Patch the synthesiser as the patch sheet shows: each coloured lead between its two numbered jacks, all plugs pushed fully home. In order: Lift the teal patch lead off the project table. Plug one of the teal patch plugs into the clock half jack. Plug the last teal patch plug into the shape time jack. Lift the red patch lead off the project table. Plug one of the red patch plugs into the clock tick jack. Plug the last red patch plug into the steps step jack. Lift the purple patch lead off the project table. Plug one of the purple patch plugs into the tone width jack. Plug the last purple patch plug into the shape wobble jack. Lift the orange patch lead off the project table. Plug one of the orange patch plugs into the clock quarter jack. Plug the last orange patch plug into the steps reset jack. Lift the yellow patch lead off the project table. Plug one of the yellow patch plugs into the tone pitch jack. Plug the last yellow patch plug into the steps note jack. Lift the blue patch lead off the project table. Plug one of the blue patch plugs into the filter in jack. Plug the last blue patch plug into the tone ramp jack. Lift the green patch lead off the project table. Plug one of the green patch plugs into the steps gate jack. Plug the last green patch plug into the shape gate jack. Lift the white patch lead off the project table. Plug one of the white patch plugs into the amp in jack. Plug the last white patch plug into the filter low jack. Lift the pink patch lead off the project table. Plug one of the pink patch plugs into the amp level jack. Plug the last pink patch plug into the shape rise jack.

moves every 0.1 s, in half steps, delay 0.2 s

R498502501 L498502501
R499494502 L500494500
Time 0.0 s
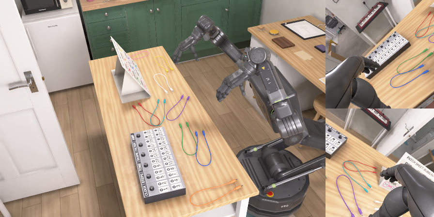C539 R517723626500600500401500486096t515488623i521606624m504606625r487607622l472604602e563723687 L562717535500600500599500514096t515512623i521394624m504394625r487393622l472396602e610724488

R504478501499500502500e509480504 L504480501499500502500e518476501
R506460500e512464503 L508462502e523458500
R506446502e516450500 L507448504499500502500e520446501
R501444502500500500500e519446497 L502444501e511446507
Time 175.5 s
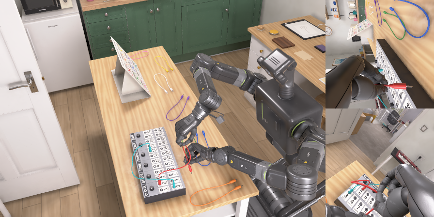C539 R506739481484598492414482453000t517540607i519551608m507545563r489543556l478542551e533703577 L509771486426567495511504401000t516458625i524449625m506452626r490460565l478461559e600719413

L505500504t500497498i500498500m500495499r500500501l500500501
L507498504t498510500i500489500m501485501
L508494502t499516500i500485500m501482501r500500502l500500502
L516488503t498518501i500485500m500485501l500500502
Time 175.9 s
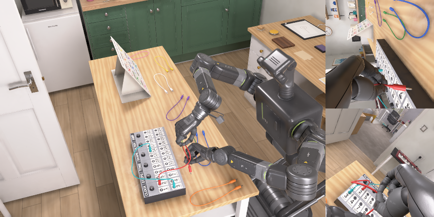C539 R506739481484598492414482453000t517540607i519551608m507545563r489543556l478542551e533703577 L510771486426567495511504401000t517457624i524448626m506452624r490460564l479461557e600719413

L530476505t499510500i500492500m499491500
L540468506t500503500i500498500
L544464505
L541468504
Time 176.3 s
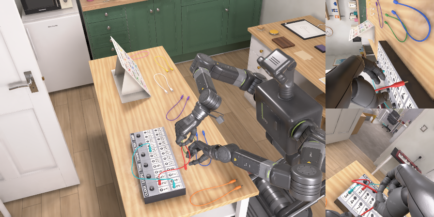C539 R506739481484598492414482453000t517540607i519551608m507545563r489543556l478542551e533703577 L514767487425566495511504401025t515473625i524433626m506435625r490460566l479461559e603718412

L532476506
L520486504
L510494503
hold
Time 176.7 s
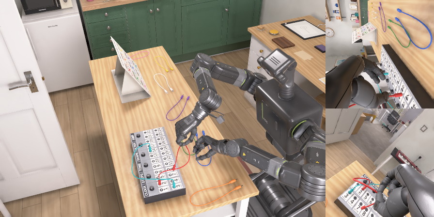C539 R506739481484598492414482453000t517540607i519551608m507545563r489543556l478542551e533703577 L521761487425566495511504401024t515473625i524434626m506433625r490460566l479461559e610715410

hold
hold
hold
R518500501504500493500 L505508504
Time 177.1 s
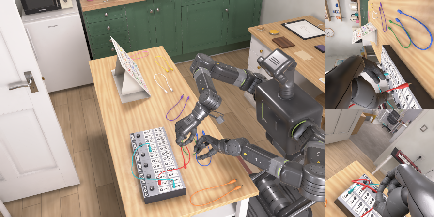C539 R506739481484598492414482453000t517540607i519551608m507545563r489543556l478542551e533703577 L521760487426567495511504401024t515473625i524434626m506433625r490460566l479461559e610715410

R538500499507500485500 L509516505498504499500
R552506495510500480500 L511526504498506499500
R554518496511500478500 L513530504498506499500e501506496
R538546499509500484500 L515532505498506499500e501504498
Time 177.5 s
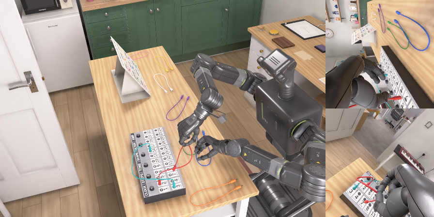C539 R511739481491599495413490452000t517540607i519551608m507545563r489543556l478542551e534702575 L522762487426567496509504400024t515473625i524434626m506433625r490460566l479461559e610715409

R518566501 L515530505498506499500
R505562504 L515532505498506499500
R501542502 L515532505498506501500
R501524502 L515530505498506501500
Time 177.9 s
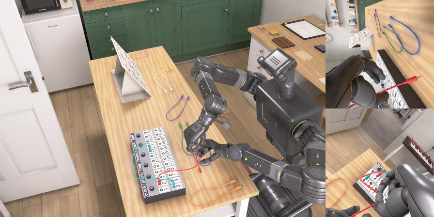C539 R518749480500600501412500452000t517540607i519551608m507545563r489543556l478542551e533705572 L525769488426567498505503400024t515473625i524434626m506433625r490460566l479461559e610717409

R503518503 L515530505498506499500
R501516502 L515530505498506499500
R501516502e500500500 L515532505498506499500
R501512502 L511526505498504499500
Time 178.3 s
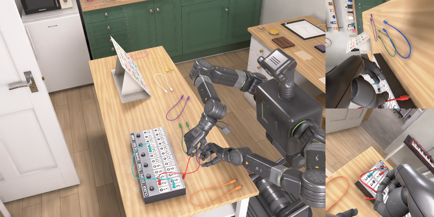C539 R518755480500600500412500452000t517540607i519551608m507545563r489543556l478542551e532708572 L528775488426567501500501400024t515473625i524434626m506433625r490460566l479461559e611721407

R501506502 L509518505
L507510504498502499500
hold
hold
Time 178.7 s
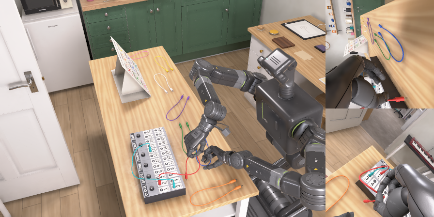C539 R518756480500600500412500452000t517540607i519551608m507545563r489543556l478542551e532708572 L530779488426567502498500400024t515473625i524434626m506433625r490460566l479461559e610723407

R501502502
L499504504
L489510503497500503500
L474518503494500506500
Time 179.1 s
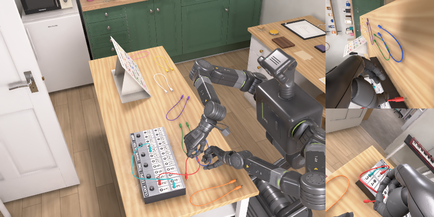C539 R518756480500600500412500452000t517540607i519551608m507545563r489543556l478542551e532708572 L530779488426567502497500400024t515473625i524434626m506433625r490460566l479461559e611723407

L460528500489500509500
L450532499486500510500
L448536501486500510500
L448534501486500510500
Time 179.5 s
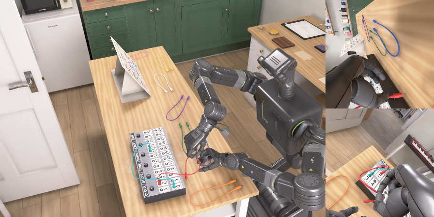C539 R518756480500600500412500452000t517540607i519551608m507545563r489543556l478542551e532708572 L523783488423564498498494400024t515473625i524434626m506433625r490460566l479461559e606725408

L456530499489500509500
L466524500492500506500
L473522500
L477518499499500502500
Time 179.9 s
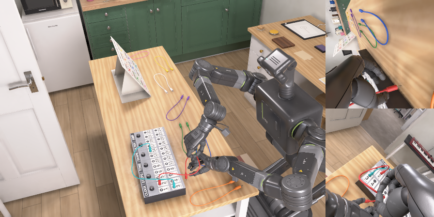C539 R517756480500600500412500452000t517540607i519551608m507545563r489543556l478542551e532708572 L513790487419559493498485401024t515473625i524434626m506433625r490460566l479461559e598730412

L485514502
L489510501
hold
L499502502
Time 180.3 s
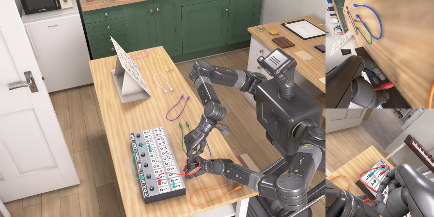C539 R518756480500600500412500452000t517540607i519551608m507545563r489543556l478542551e532708572 L508793486419558492498484401024t515473625i524434626m506433625r490460566l479461559e595732413

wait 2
Lt500493500i500506500m500505500
hold
Li500506500m500505500
Lt500494500i500506500m500505500
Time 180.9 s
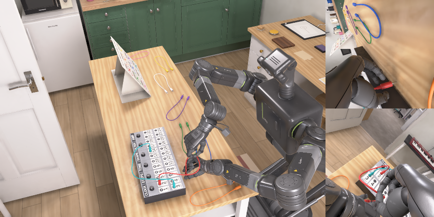C539 R518756480500600500412500452000t517540607i519551608m507545563r489543556l478542551e532708572 L508793486419558492498484401023t515472625i524435626m506434625r490460566l479461559e594732414

Lt500495500i500506500m500505500
Lt500495500i500506500m500505500
Lt500500499i499501499m500506499
Lm500505500
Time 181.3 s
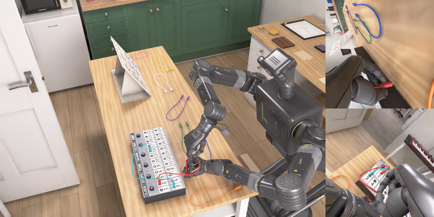C539 R518756480500600500412500452000t517540607i519551608m507545563r489543556l478542551e532708572 L508793486419558492498484401008t515465625i524442626m506442626r490460566l479461559e594732414

Li499500499m500505500
Lm500505500
Lm500506500
Lm500501500
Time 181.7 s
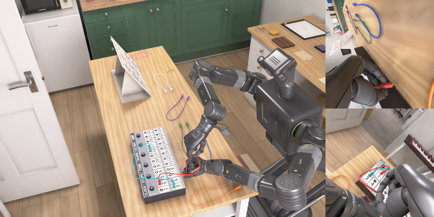C539 R518756480500600500412500452000t517540607i519551608m507545563r489543556l478542551e532708572 L508793486419558492498484401007t515466624i524442626m506447626r490460566l479461559e594732414

Lt500494499i500504499m500502498l500500499
L501502502t501489497i499506498m500503497r500500497l500500497
Lt501489497i499506498m500504497l501500497
Li499506498r500500497
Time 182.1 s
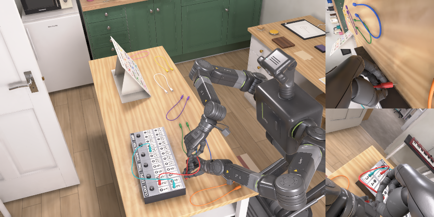C539 R518756480500600500412500452000t517540607i519551608m507545563r489543556l478542551e532708572 L508793486419558492498484401003t515465624i524442626m506450625r490460566l479461559e594732414

Lr500500497l501499498
Lt501490497l500500498
Lm499503499r500500497l500500498
R498490501497500503500 L501488502502498499500t501490497i498507498r500500497l500500498
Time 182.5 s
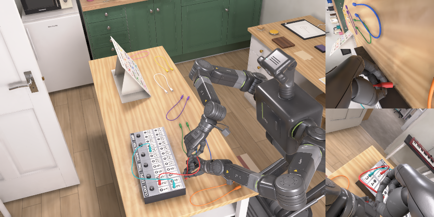C539 R518756480500600500412500452000t517540607i519551608m507545563r489543556l478542551e532708572 L508793486419558492498484401001t515463624i524443626m506452624r491460562l479461556e594732414

R489472501496500507500 L501466502507494496500t502489497l500499498
R479450500492500512500 L499440504512490493500r500499498l500499498
R470434497491500516500 L497420503517486491500t502489496m500503498l500499498e513432506
R462422495490500520500e515470507 L495408503520484489500t502488496i498509497m500504498r499499498e515426511
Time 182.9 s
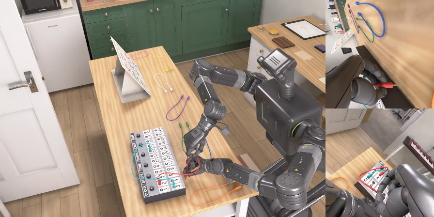C539 R516754480498600499412497452000t517540607i519551608m507545563r489543556l478542551e532707572 L508790486420559492500487401000t514463624i524442626m506453624r491460559l479460553e595730414

R459420496490502518500e516470503 L491408501520484489500l500499499e515436511
R452424494490502518500e513476498 L479416500519486491500r499499499l500499499
R440440490491500516500e507490492 L465434498517488493500
R425462485491500514500 L448456492514490494500t502487496r500498499
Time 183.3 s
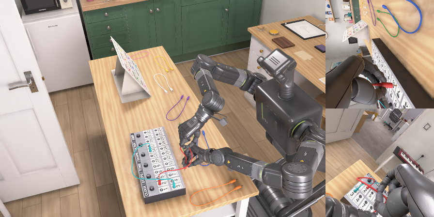C539 R508738478486599492413484453000t517540607i519551608m507545563r489543556l478542551e535702574 L506772486425565493510500400000t514462624i524442626m506453624r490459557l478459552e598717415

R413484484495500511500 L431478487510492495500
R409500483495500509500 L423496485508494494500m500504498
R409504483496500507500 L421500484507494496500t502486495i498510497
R411506483495500509500e498526460 L423502485509492499500e456540526
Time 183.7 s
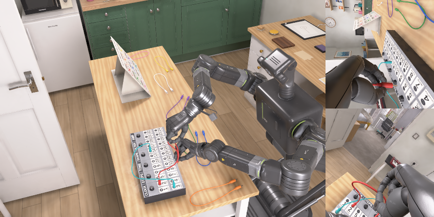C539 R493729475477596487415473454000t517540607i519551608m507545563r489543556l478542551e535702571 L496762484428570494518510402000t514462624i524442626m506453624r490458556l478458551e594718417

R413512484495500509500e499528456 L425508485509492499500e455536532
R431524487496500507500 L441522488507494498500e461534530
R459538491496500505500 L464534493e476536518
R484544497 L485542500e487532509
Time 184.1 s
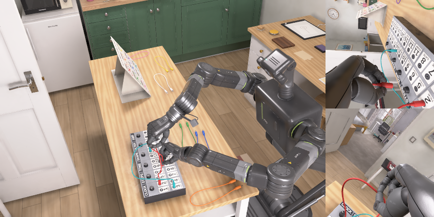C539 R474730470472595485417468455000t517540607i519551608m507545563r489543556l478542551e534708563 L480763480431572496522516404000t514462624i524443626m507453624r490457556l478458551e585727422

R499548502 L498548501e493526504
R503542503 L501540502
R503536503 L503534503
R501522502 L501522502
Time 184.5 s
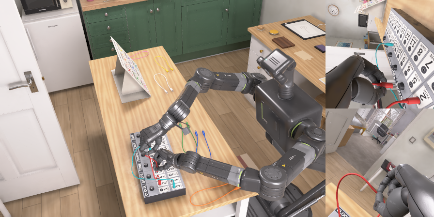C539 R468738468470594483417466455000t517540607i519551608m507545563r489543556l478542551e533713561 L474771479431572496524517404000t514462624i524443626m507453624r490457556l478458551e581734425

hold
hold
hold
L503500503
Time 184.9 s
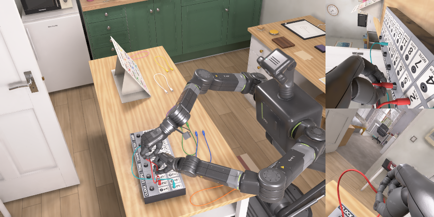C539 R468743468470594483417465455000t518540607i519551608m507545563r489543556l478542551e532715562 L474776479431572496524517404000t514462624i524443626m507453624r490457556l478458551e581736424

hold
R501504502 L502502501501500498500
R501508502 L502504501506500494500
R502512501 L502504501509500492500
R502514501 L500504500511500491500
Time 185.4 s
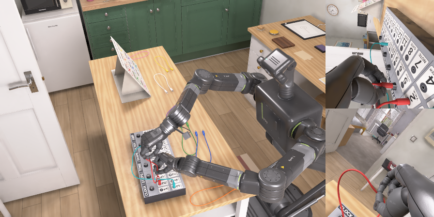C539 R468744468470594483417465455000t518540607i519551608m507545563r489543556l478542551e531715562 L475776479432573496524517404000t514462624i524443626m507453624r490457556l478458551e581736424

R504514501 L500506500509500492500
R503512503 L502510501506500495500
R501510502 L502508501503500497500
R501512502 L502512501
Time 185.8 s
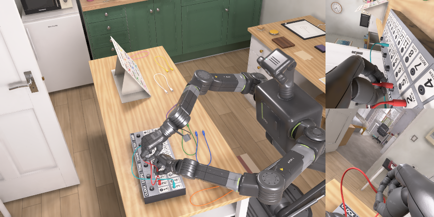C539 R468746468470594483417466455000t518540607i519551608m507545563r489543556l478542551e531717562 L474777479436577502525523406000t514462624i524443626m507453624r490457556l478458551e581740425

R503512503 L501512502
R503512503 L501512502
R501512502 L502510501
R501512502 L502512501
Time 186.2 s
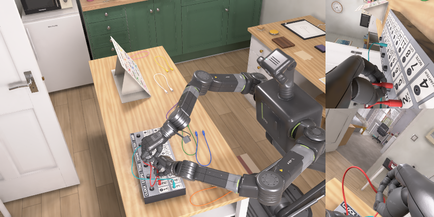C539 R468748468470594483417465455000t518540607i519551608m507545563r489543556l478542551e531718562 L475779479437578503525524406000t514462624i524443626m507453624r490457556l478458551e580741425

R501510502 L502514501
hold
hold
hold
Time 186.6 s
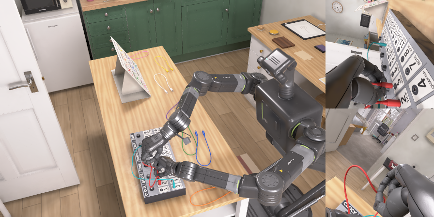C539 R468751468470594483417466455000t518540607i519551608m507545563r489543556l478542551e530719562 L475780479437577503525524406000t514462624i524443626m507453624r490457556l478458551e580742425

hold
hold
L501502502m499505498
Lt502490497i499507497m499501499r500500502l500501501
Lt501499499i499501498m500493500r500502506l501503503
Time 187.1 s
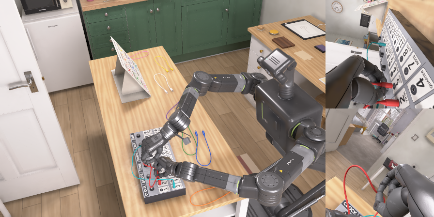C539 R468751468470594483417466455000t518540607i519551608m507545563r489543556l478542551e530719562 L474781479437578503525524406000t514462624i524443626m507453624r490457556l478458551e580743425

L503500503498500499500t501505500i500497499m501487501r500502505l501502507
L505496506488502498500t501507500i499496499m500487501r500502507l500501505
L504490507475504494500t501507501m500490502l500500503
R503500503 L503486509469504493500t501504501i500498500m499496501r500500504l500500502e481438528
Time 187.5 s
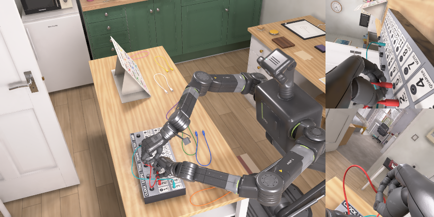C539 R468751468470594483417466455000t518540607i519551608m507545563r489543556l478542551e530719562 L475781479437578502525522406007t514464624i524440625m507444624r490459561l479461556e580743425

L505488510469504493500t500501500r500500502
L504494507480502496500t500499500
Li500501500l501500502
L502500501
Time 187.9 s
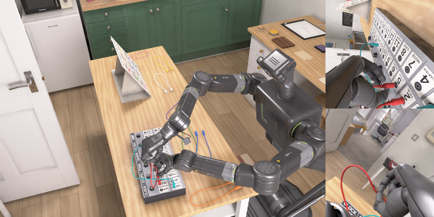C539 R468750468470594483417465455000t518540607i519551608m507545563r489543556l478542551e530719562 L475778480441580487523501403016t515469624i524438625m506438626r490460566l478461558e577731430

hold
hold
hold
hold
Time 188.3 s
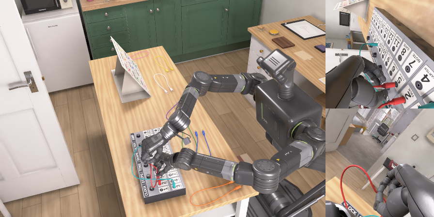C539 R468750468470594483417465455000t517540607i519551608m507545563r489543556l478542551e530719562 L475778479442580486523500403015t515468624i524439625m506438626r490460566l479461560e577731430

L502500501
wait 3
Lt500495500i500504500m500506500
L503502503498500499500
L503502505t500495500i500504500m500506499
Lt500495500i500505500m500506499
L501502502499498502500t500497500i500505500m500506500
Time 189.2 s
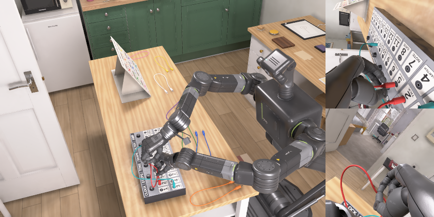C539 R468750468470594483417466455000t517540607i519551608m507545563r489543556l478542551e530719562 L475778479442580486523500403007t515464624i524442625m506443626r490460566l479461560e577730430

Lt500501500i500500499
Lt501491497i499503498m500501498r500500499l500500499
Lt502482493i498506497m500504496r500500497l500500497
Lt503480492i498508497m500504496
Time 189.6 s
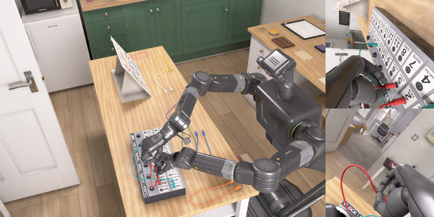C539 R468750468470594483417465455000t518540607i519551608m507545563r489543556l478542551e530719562 L475778480441580485524500403003t515464625i524444625m506448626r490460566l479461560e577730430

L501500502t502485495i498508498r500500497l501500497
Lt502486495r500500497l501499497
Li498509497m499506497
L502504501t502485494r500500497l500500498
